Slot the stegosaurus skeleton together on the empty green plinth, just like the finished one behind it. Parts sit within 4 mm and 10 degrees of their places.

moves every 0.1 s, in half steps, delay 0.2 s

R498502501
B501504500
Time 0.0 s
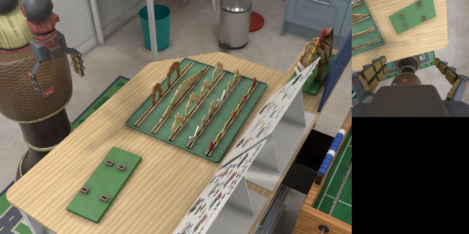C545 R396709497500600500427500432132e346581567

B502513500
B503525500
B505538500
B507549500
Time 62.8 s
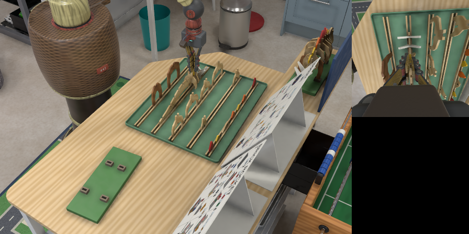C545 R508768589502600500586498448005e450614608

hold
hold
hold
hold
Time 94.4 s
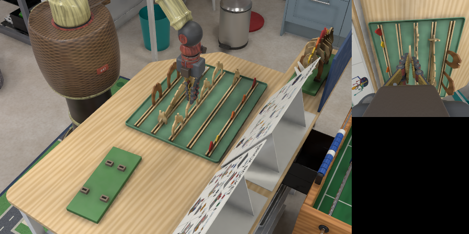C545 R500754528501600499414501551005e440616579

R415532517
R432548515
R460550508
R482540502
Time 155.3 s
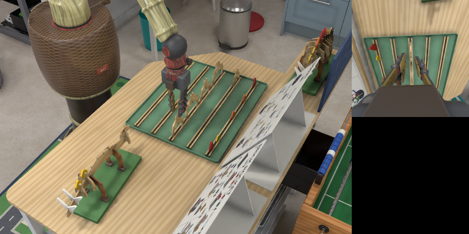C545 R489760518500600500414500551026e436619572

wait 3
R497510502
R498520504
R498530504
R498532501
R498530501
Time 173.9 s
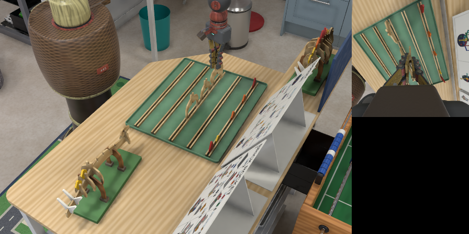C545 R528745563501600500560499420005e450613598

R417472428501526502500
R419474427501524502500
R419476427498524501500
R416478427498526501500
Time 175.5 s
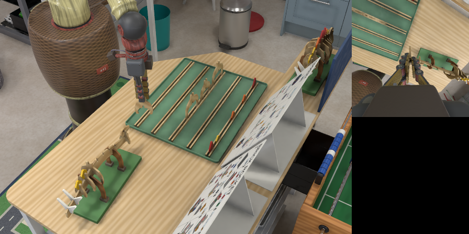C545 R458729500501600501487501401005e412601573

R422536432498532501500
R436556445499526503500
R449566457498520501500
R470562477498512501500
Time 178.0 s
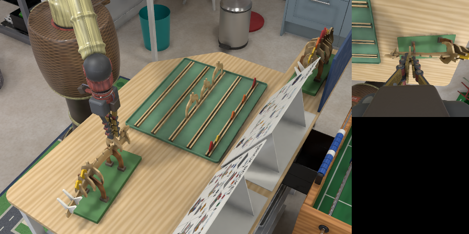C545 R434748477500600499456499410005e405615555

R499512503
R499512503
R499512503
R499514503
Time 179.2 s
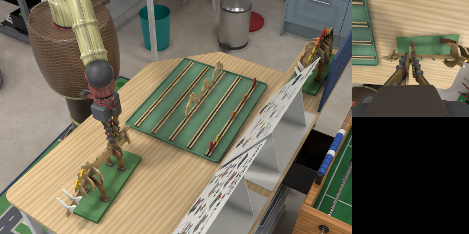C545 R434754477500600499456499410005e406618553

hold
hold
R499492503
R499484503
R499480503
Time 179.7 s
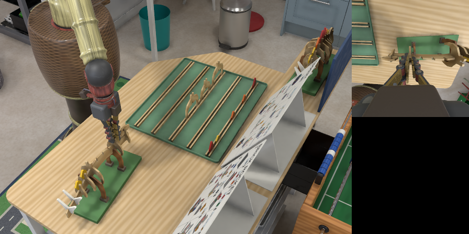C545 R434753477500600499456499410005e406617554

R499480503
R501480504
R501482504
R499490503
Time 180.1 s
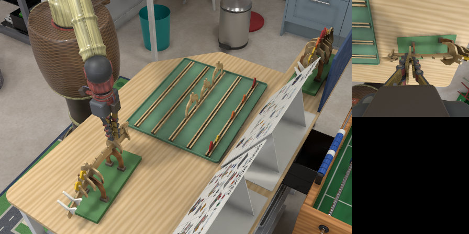C545 R434749477500600499456499410005e405615555

hold
hold
hold
hold
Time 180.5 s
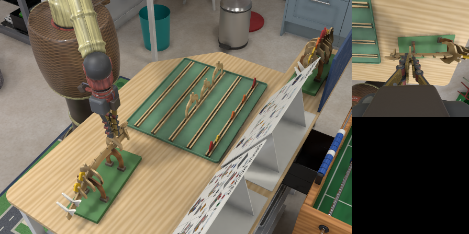C545 R434747478500600499456499410005e405614556

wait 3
R500500500
R498500497500498500500
R497502495499498498500
R495506496
R496508498
R499512498500500500500
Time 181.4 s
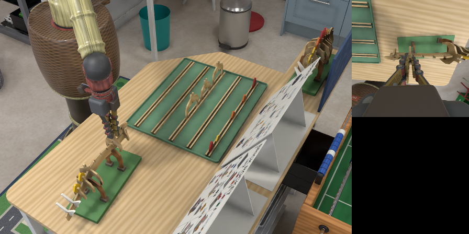C545 R434747477500600499457500410005e405615555

R500514500
R499516503
R499516503
R499518503
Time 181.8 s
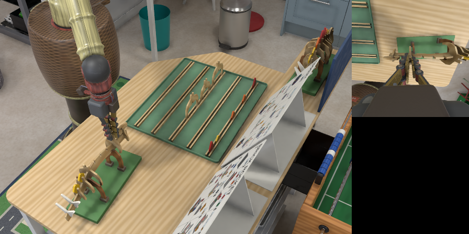C545 R433748476501600500456500410005e405616554

R499502503
hold
hold
hold
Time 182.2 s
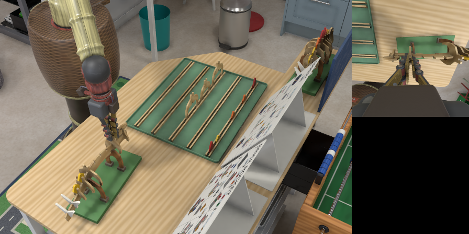C545 R433748476501600500456500410005e405616554

hold
R499502503
R499500503
R501496504
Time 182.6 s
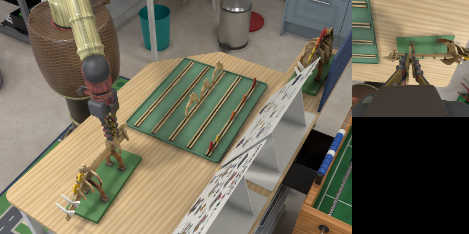C545 R433748476501600500456500410005e404616554

R499490503
R499482503
R498480501
R501482502
R501488502
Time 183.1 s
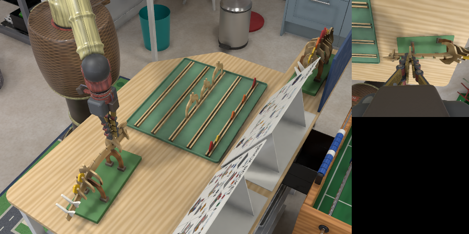C545 R433747476501600499457500410005e404615555

R501492502
hold
hold
hold
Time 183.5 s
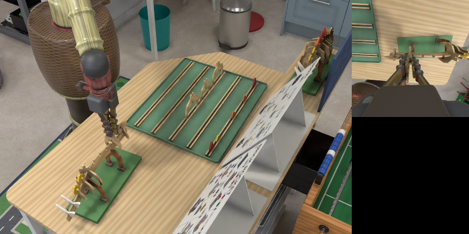C545 R434744476501600499457500410005e404613556

hold
hold
R497502502
hold
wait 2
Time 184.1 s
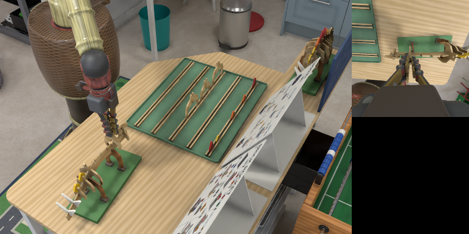C545 R433744476501600499457500410005e404613556

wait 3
R499504503
R498508501
R497510499
R497510499
R498510501
R497510499
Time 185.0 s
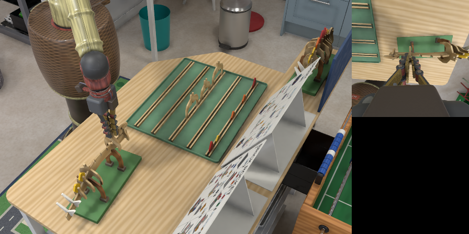C545 R433745476501600500457500410005e404614555

R498508497
R498508497
R497506495
R495506496
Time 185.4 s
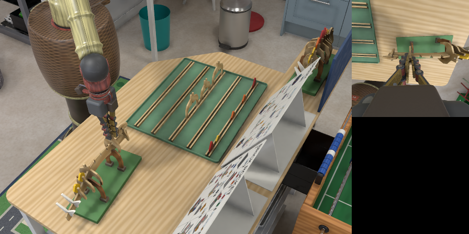C545 R433746475501600500457500410005e404615554

R495504496
hold
hold
hold
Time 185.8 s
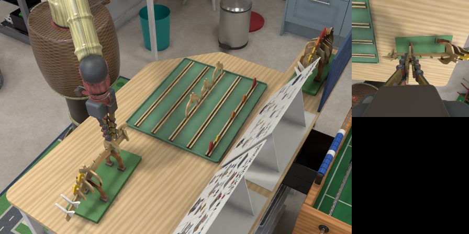C545 R432747474501600500457500410005e404616553

hold
R498500501
R497500499
hold
R499500498
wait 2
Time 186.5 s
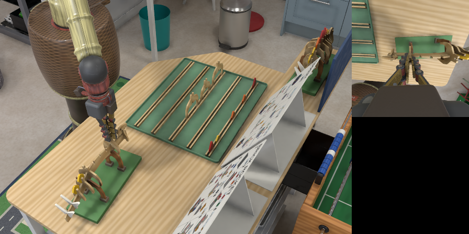C545 R432747474501600500457500410005e404616553

R497500499
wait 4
R498498501
hold
R499498503
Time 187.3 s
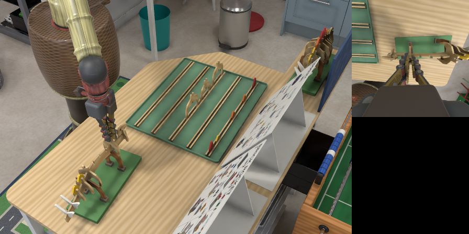C545 R432747473501600500457500410005e404616553

R502498506
R503500508
R503500508
R503500508
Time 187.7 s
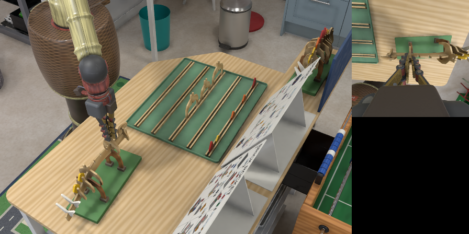C545 R432746474501600499457500410005e404616554

R502500506
hold
hold
hold
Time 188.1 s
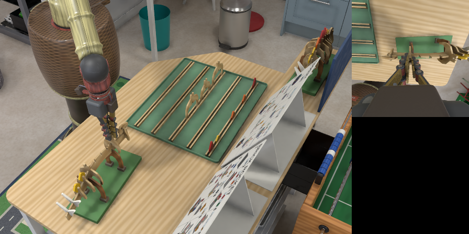C545 R433746474501600499457500410005e404615554

R499502503
R499506503
R498510501
R498510501
R498510501
R498510501
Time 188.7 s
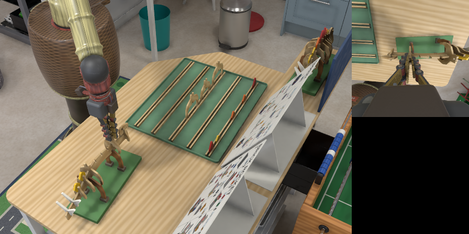C545 R433748475501600500457500410005e404616554

R499510503
R499510503
R501510504
R501512504
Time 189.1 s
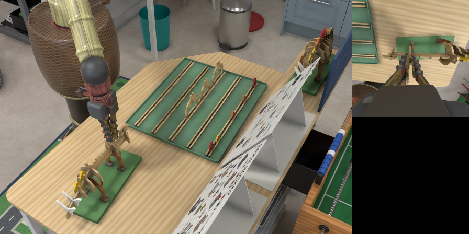C545 R433749475501600500457500410005e404617553

R500510507
R500510507
R502510506
R502512506
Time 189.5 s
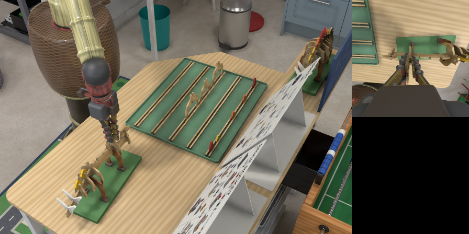C545 R433751476501600500456500410005e405617553

R502512506
hold
hold
hold
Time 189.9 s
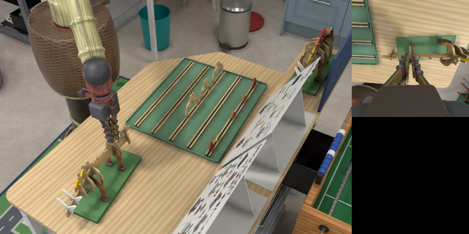C545 R433751476500600499456499410005e405617553

R501508504
R499504506
R499502506
R500502507
R501502509
R502502511
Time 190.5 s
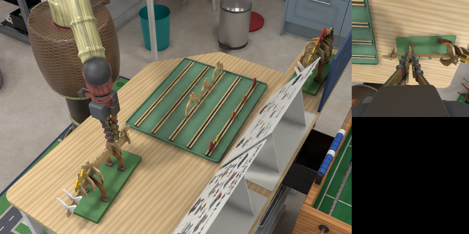C545 R433751476500600499457500410005e405617553

R502502511
hold
R501502504
hold
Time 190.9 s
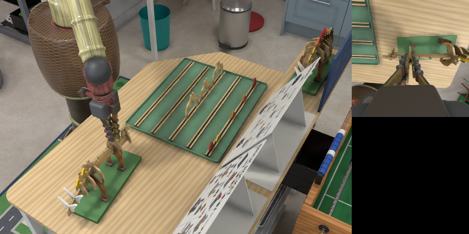C545 R434751477501600499457499410005e405616554

hold
R501502504
R502504506
R503504508
R502504511
R501506509
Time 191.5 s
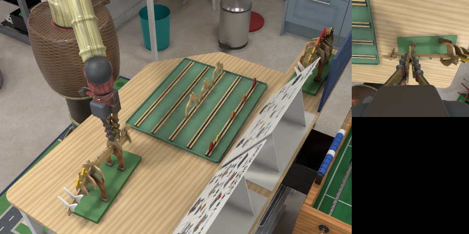C545 R434751478500600499457499410005e405616554

R502506506
R502508506
R502510506
R502512506
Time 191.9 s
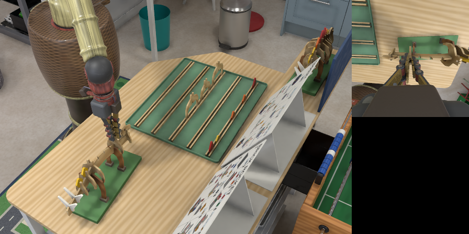C545 R434751478500600499457499410005e405616555

hold
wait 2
R499508506
R499504506
hold
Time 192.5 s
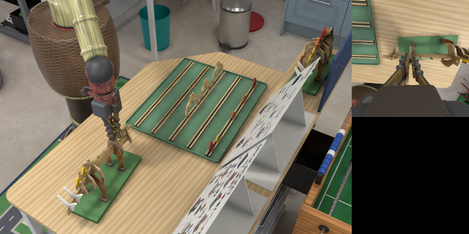C545 R435752478500600499457499410005e406616555

R500502507
R501502509
R501502509
R503502508
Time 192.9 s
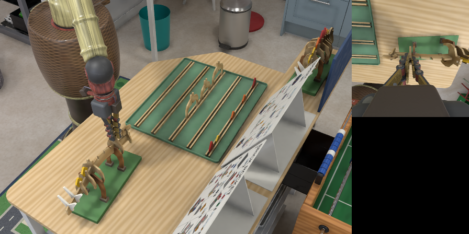C545 R435752479500600499457499410005e406616555

R502502506
hold
hold
hold
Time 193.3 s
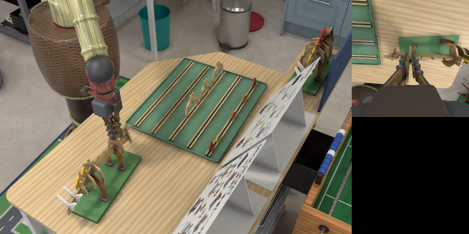C545 R435752479500600499457499410005e406616555

R499504503
R498506501
R498508501
R497510499
R496510498
R496510498
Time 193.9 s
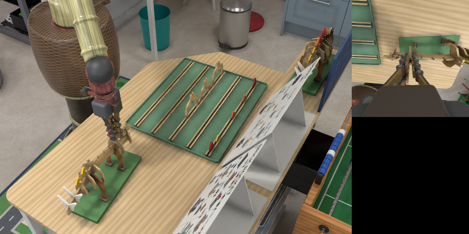C545 R435752479501600499457500410005e406616555

R496508498
hold
hold
hold
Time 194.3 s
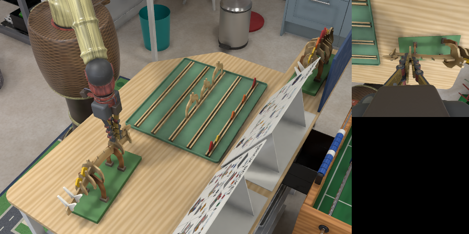C545 R435753479501600500457500410005e406617554

R497506499
R496508498
R495512496
R495512496
R496512498
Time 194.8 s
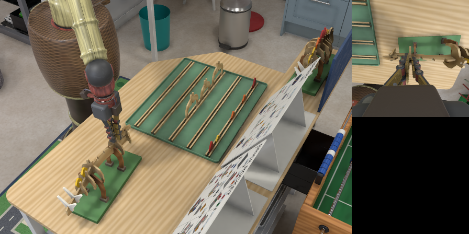C545 R435754479501600500457500410005e406618553

R497510499
R497510499
hold
hold
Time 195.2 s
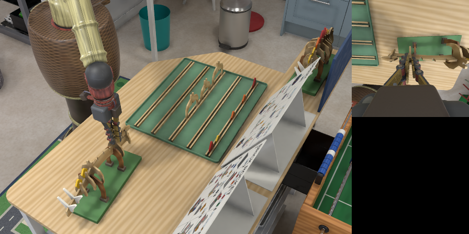C545 R434755478501600500456500410005e406619553

R499508498
R498508497
R495508496
R495508496
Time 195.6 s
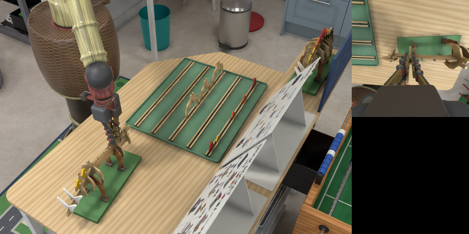C545 R434755478501600500456500410005e406619552

hold
R496508498
hold
hold
hold
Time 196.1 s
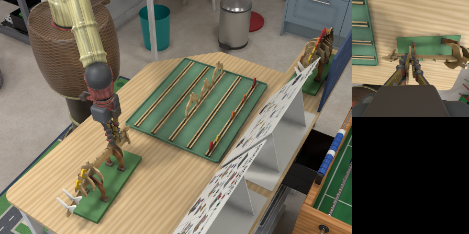C545 R434755477501600500457500410005e406619552

R498506501
R499504503498500501510
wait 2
R498504501499500498500
hold
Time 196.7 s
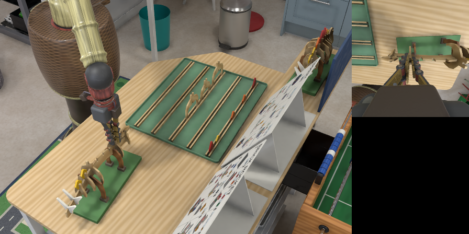C545 R434755477500600500456500410005e406619552

R498498501
hold
hold
hold
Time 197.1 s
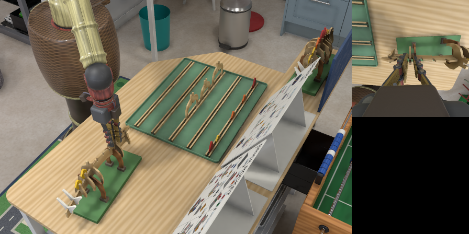C545 R434756477501600499456500410016e406619552

hold
hold
hold
R501498502
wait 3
R498484504
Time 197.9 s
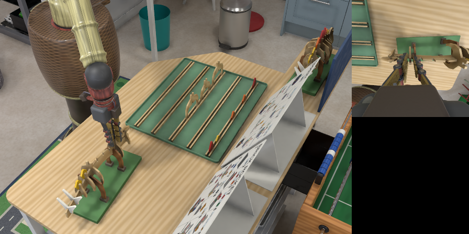C545 R434755477501600499456500410016e406619552

R498462504
R503434505
R509418513500496500500
R524412527500484500500
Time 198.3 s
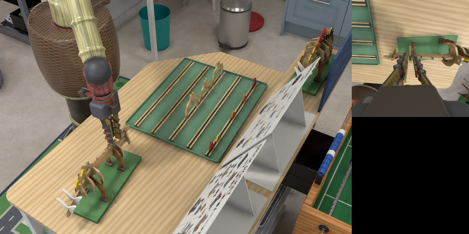C545 R434750477501600499456500410016e405617554

R538420542501472502510
R552436554501464502500
R559456566503462501500
R567474573502464499500
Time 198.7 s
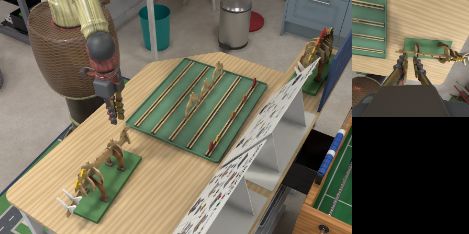C545 R440732484501600499470499405016e405606563

R569484576500464500500
R570494578500466500500
R572502577502466499500
R572510577502468499500
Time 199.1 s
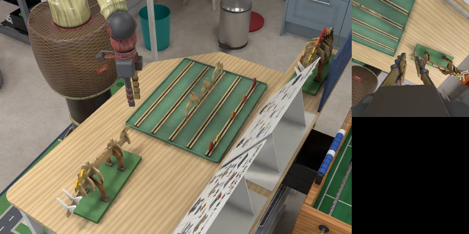C545 R454726499500600499497499400026e409600574

R572514577502468499500
R569520579502468499500
R569522576502470499500
R568524575501470497500
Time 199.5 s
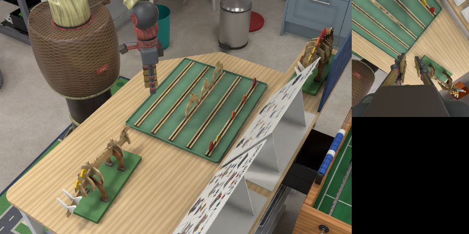C545 R470729516500600499521499402026e416598581

R568528575501470497500
R567532573502470499500
R567534573502470499500
R565538574502470499500
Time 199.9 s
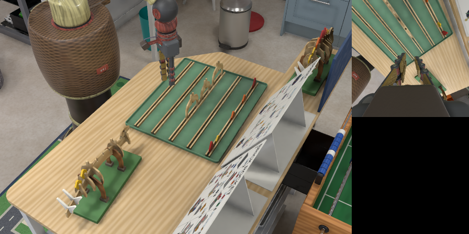C545 R485734532501600499543499410026e423599587

R564538573501468497500
R565540570501468497500
R565542570501468497500
R563548568500468500500
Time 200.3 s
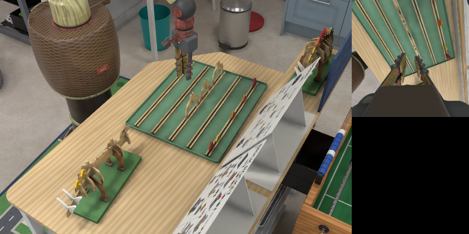C545 R500742548501600500563499422026e433604592

R560550566500466500500
R552550559501466497500
R542546547501470497500
R526540531501482497500
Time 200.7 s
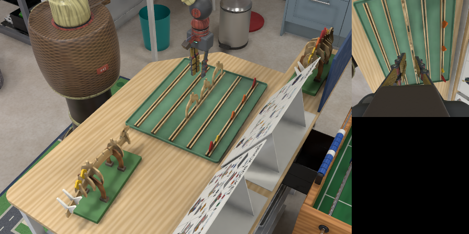C545 R514752562500600500580500440026e444611596

R515534519
R505520507
hold
hold
